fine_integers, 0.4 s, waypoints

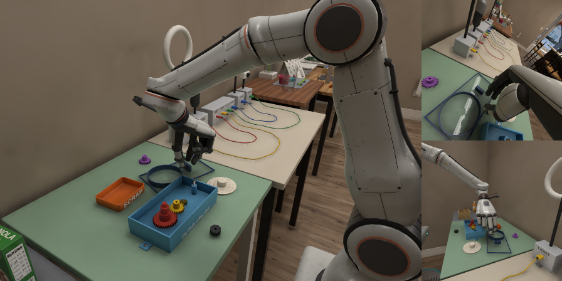R 592 -191 76, 8 -1 -100, -17 -99 0, 22, tips 21 45 176, 34 88 178, 9 89 178, -14 58 94, -30 55 85. Camera 167 475 527, 41 -80 -43, -88 -47 4
59220,-19114,7603,31241,-2623,1336,2153,2095,4531,17625,3407,8765,17837,916,8864,17825,-1439,5755,9352,-3043,5524,8470

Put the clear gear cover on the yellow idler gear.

61260,-23932,5566,30647,-5925,1441,2143,2101,4517,17628,3409,8761,17839,914,8861,17829,-1453,5760,9270,-3000,5518,8485
